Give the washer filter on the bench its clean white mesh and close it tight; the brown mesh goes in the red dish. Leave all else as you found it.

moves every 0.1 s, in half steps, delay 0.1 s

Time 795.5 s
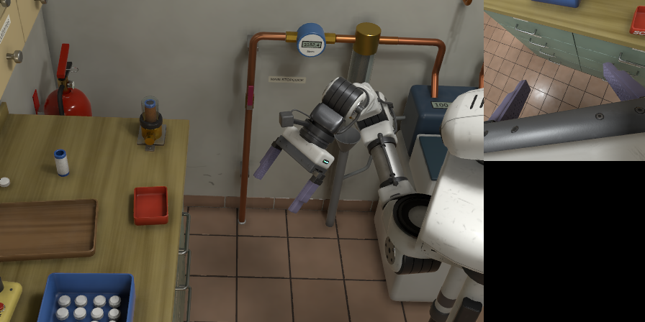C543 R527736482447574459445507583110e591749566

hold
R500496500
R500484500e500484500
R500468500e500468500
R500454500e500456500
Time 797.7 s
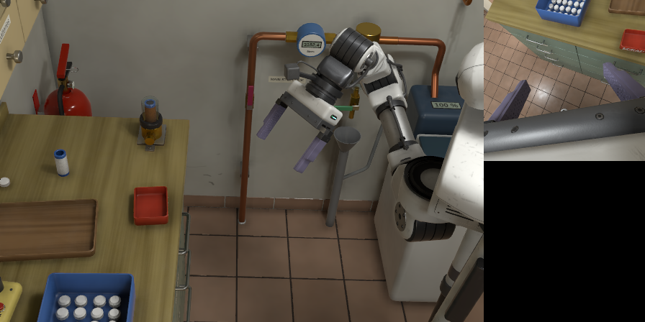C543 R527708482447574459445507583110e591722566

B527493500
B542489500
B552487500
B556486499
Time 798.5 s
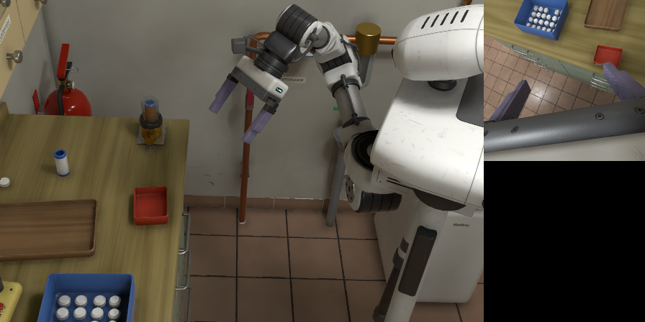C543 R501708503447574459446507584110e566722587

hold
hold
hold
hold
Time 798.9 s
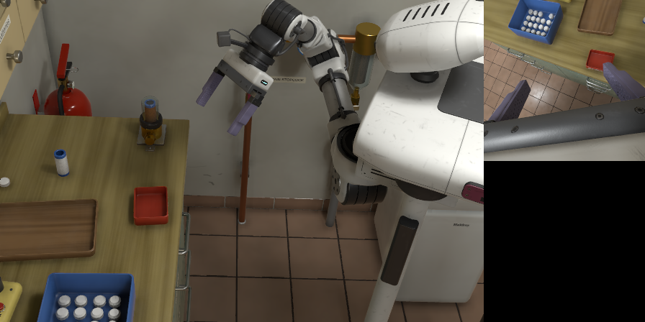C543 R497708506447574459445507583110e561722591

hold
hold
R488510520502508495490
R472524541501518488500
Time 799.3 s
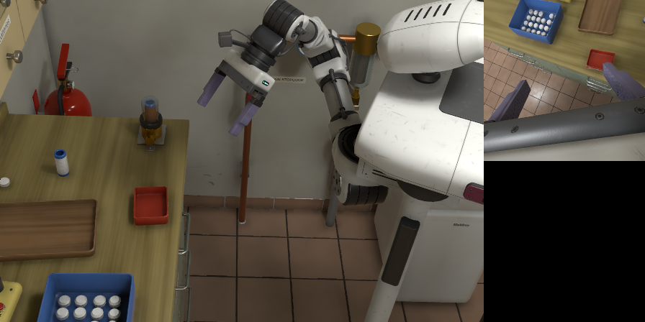C543 R497708506447574459445507584110e561722591

R458534562502526481500
R452540572502530479500
R448542578502532479500
R449544580502534479500
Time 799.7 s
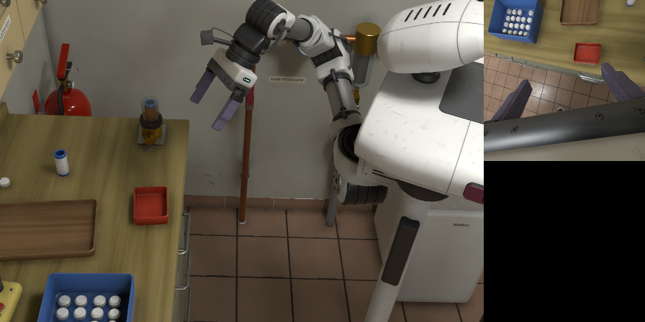C543 R490715517450581468461512591100e564721591

R449542580502534477500
R449542580503534476500
R449542580504534478500
R450542577504534478500e480488492
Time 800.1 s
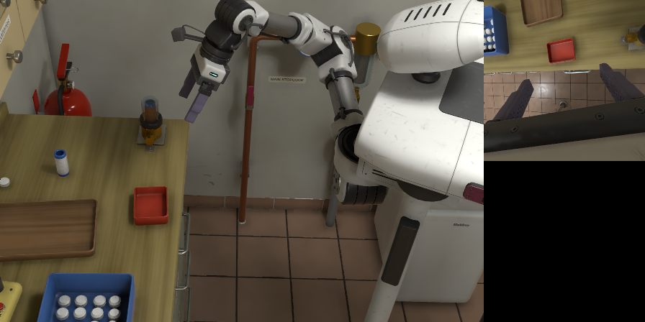C543 R480723532457588478482516597100e565719590

R450542577504534478500
R450542577502534479500
R450540577502534479500
R450540577502534479500
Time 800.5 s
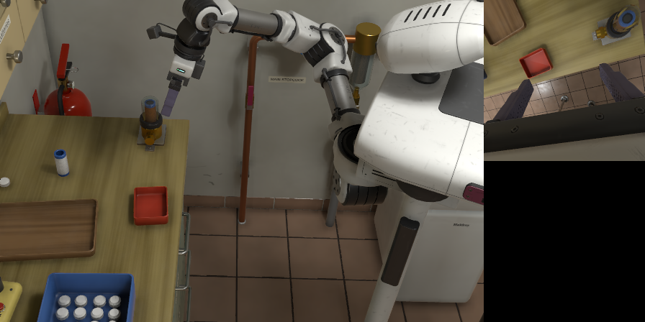C543 R469733550471595490512514598100e560716589

R450540577504532478500
R449540576504532478500
R451538575502532479500
R453538571502532479500
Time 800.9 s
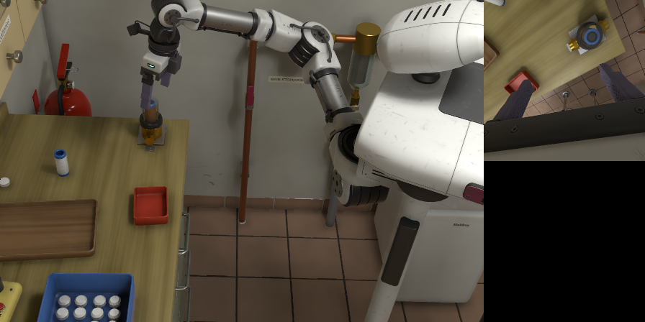C543 R460741564484599496533509594100e550714585

R460532559503528483500
R470522542503520487500
R483510524502510495500
hold
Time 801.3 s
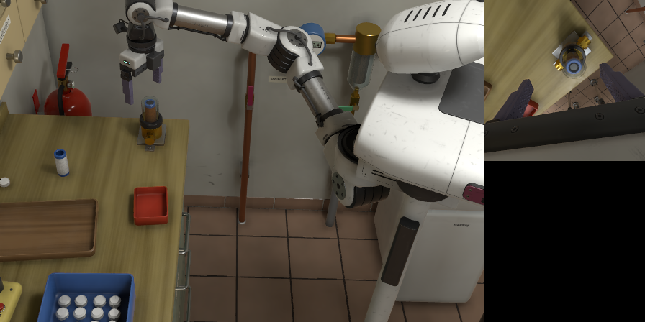C543 R451749579499600499554501584100e538715580

hold
R499500498
hold
hold
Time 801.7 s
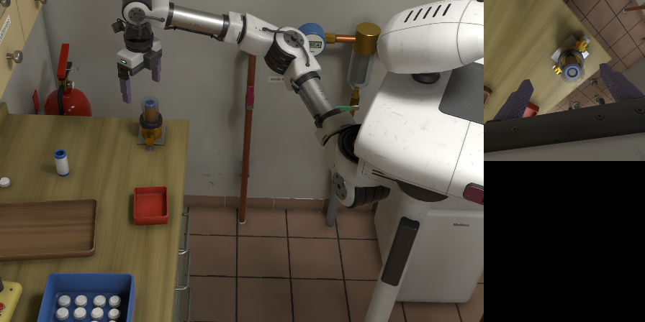C543 R450749580499600500555500584100e537715580

R510524502500510500472
R517548503500522500500
R521568505499532498500
R518574504499538498500
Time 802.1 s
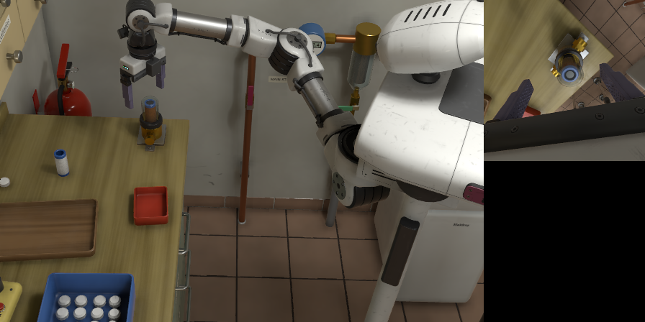C543 R452755580499600500563500578100e539717582

R513576503500540500500
R505572502500540500500
R501562502500536500500
R500552500500538500500
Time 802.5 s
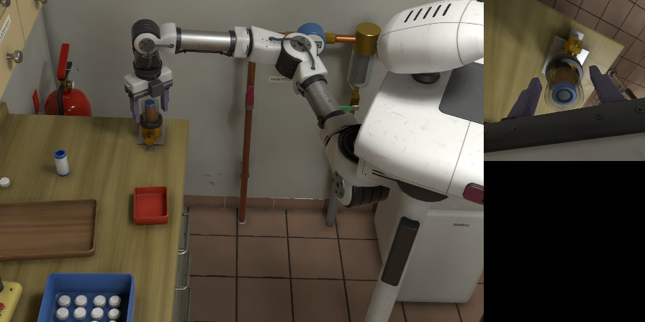C543 R454769580500600500580500560072e543722586

R500530500501562502500e503512505
R501510502501594502500
R500500500499612503500
R500498500498616501500
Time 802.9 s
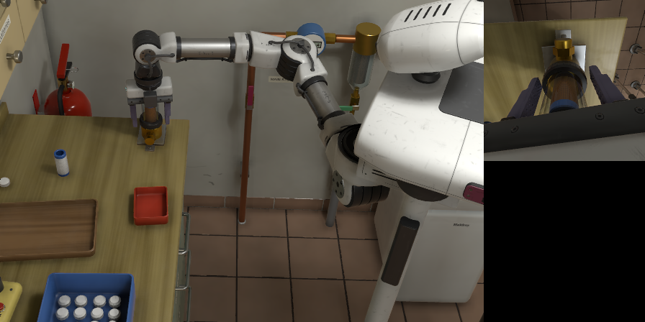C543 R454776580500600501598500519072e544724587

R500498500498616501500
R500500500498608501500
R500500500500570500500
R500500500500528500500
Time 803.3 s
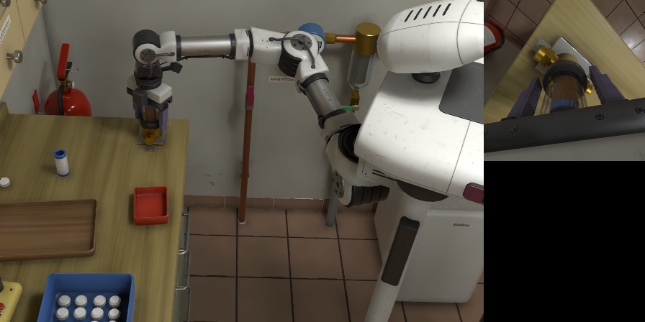C543 R455776580500600500577500436072e544721586

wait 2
R500500500500500500460
R500500500500500500460
R500500500500500500460
hold
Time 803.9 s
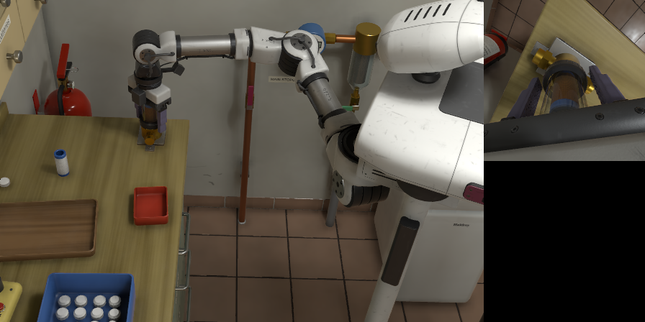C543 R454776580500600500574500432072e544720585

R500500500500500500460
R498500501500500500490
R498500501500492500490
R498498501500454500490
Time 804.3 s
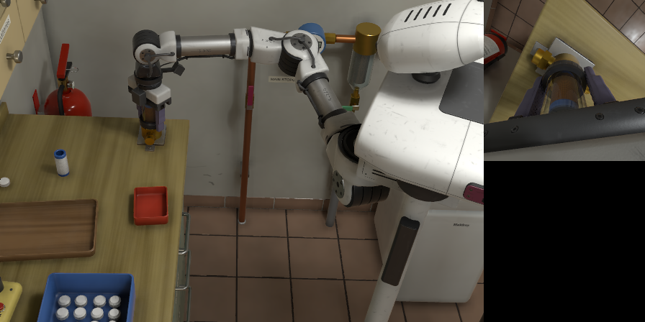C543 R455776580500600500574500432058e544720585

R498498501500412500500
R498498501502388499500
R498498501502382499500
R498498501502382499500
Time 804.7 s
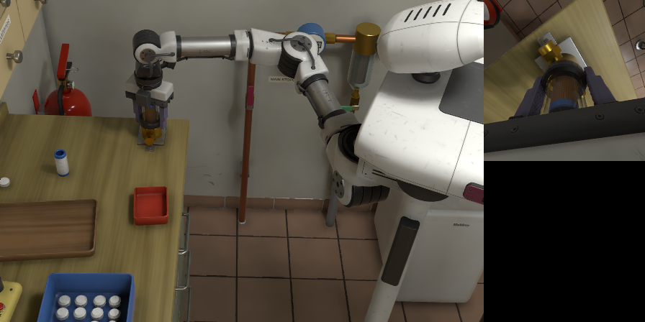C543 R455776580500600500597500477058e544722586

R500498500502382499500
R500498500502382499500
R501498502502384499500
R501498502502384499500
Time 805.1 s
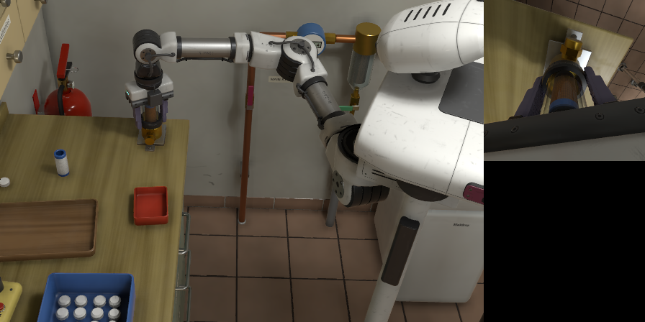C543 R454776580499600499582501557058e544726587

R501498502504384498500
R501498502504384498500
R501498502504384498500
R501498502504384500500
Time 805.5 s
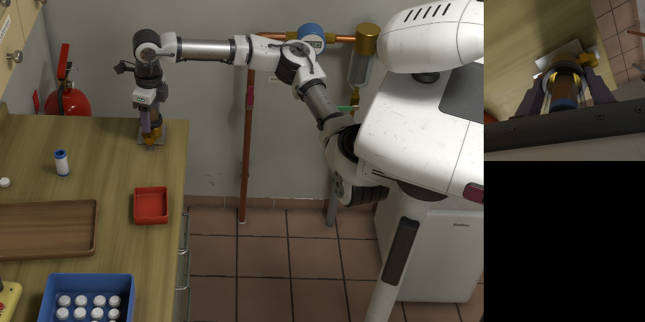C543 R454776580500600499515501599058e544728587

R501498502504384500500
R501498502504384500500
R501498502504384500500
R499498503504384500500
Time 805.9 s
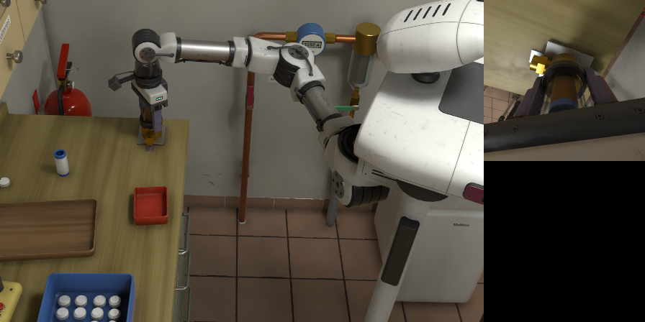C543 R454776580500600498437502578058e543731588

R499498503503384501500
R499498503503384501500
R499498503501384502500
R499498503501384502500
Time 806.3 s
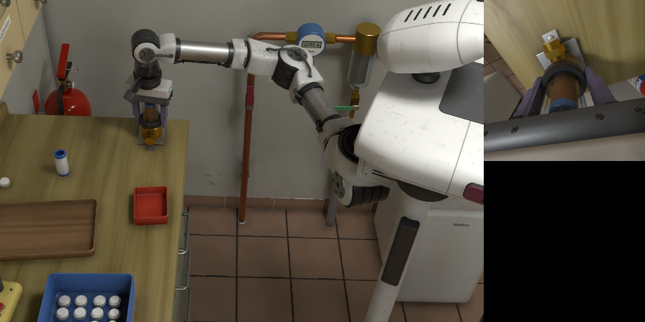C543 R455776580501600499401501517058e542732588

R499498503501384502500e503498501
R499498503501384502500e504488500
R499498503501384502500
R499498503501384502500
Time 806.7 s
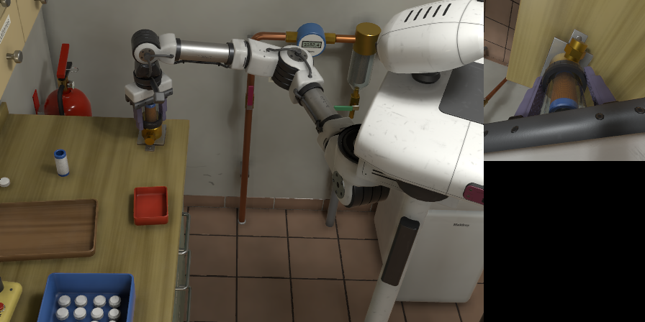C543 R455775580501600500427501431058e542732588

R499498503500392500500
R499498503500430500500
R499498503500472500500
hold
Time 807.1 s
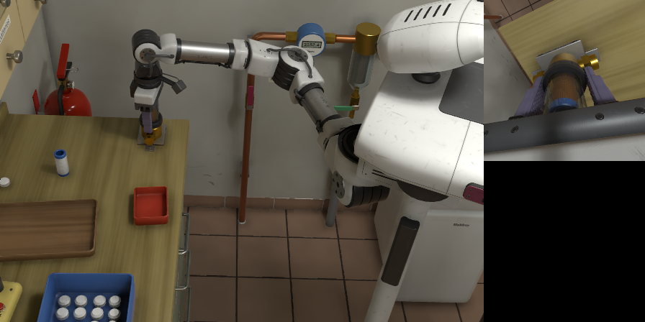C543 R455775580501600500486500401058e542733588

hold
R498500501500500500512
hold
hold
hold
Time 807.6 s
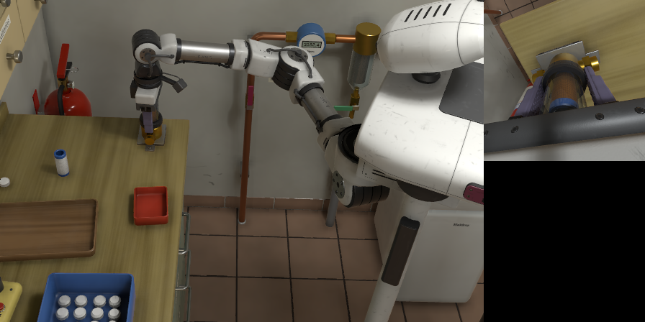C543 R455775580500600500492500400058e542733588

hold
hold
R500500500500508500500
R500500500501546502500
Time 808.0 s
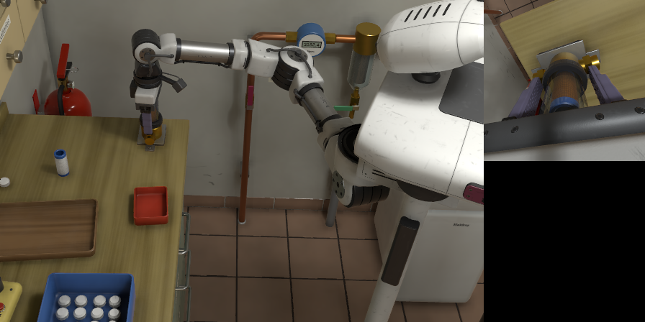C543 R454775580500600500491500400070e542733588

R500500500501588502500
R500500500498610501500
R500500500498614501500
R500500500498616501500
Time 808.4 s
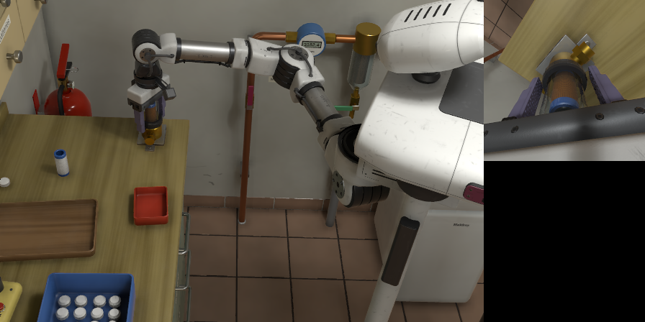C543 R454775580500600500436500423070e543732588

R500498500500616500500
R500498500500616500500
R500500500501616502500
R500500500499616503500
